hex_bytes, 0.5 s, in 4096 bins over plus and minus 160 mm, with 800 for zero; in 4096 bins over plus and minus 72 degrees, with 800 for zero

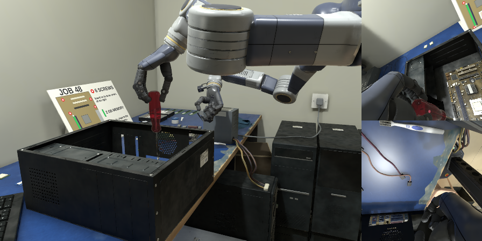R 71 241 1104, -64 24 -73, 50 85 -16, 8, tips 18 31 106, 18 63 108, 7 44 74, -10 40 66, -21 39 59. L -69 117 748, 0 100 -2, 100 0 -10, 22, tips 16 -30 124, 22 -65 124, 4 -68 125, -12 -60 121, -28 -65 109. Base. Camera 411, 0 24 97, 100 2 0

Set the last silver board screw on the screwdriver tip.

7F77FF800800800800E9F8008008008008008008008008008008008008008008008037FAA057E37F9356EE280080D801800800800800800800800800800800800800800800800
